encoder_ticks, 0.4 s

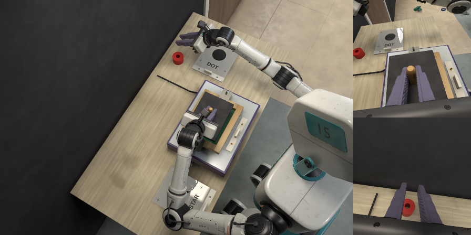R joints 66 17 -32 60 -145 62 5, 800 -202 181, 78 18 -60, 23 -97 0, 26. L joints 55 28 -38 112 -101 81 -10, 464 -18 197, 19 -74 -64, -97 -25 0, 17. Torso joints 281. Base. Camera 173 429 1377, 29 -26 -92, -73 -68 -4
2802,2244,1689,2731,399,2759,2109,26,2675,2361,1614,3325,894,2965,1930,17,281,0,0,2048

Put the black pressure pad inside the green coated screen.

2802,2245,1690,2732,400,2759,2108,26,2625,2349,1590,3321,859,2934,1893,0,281,0,0,2048
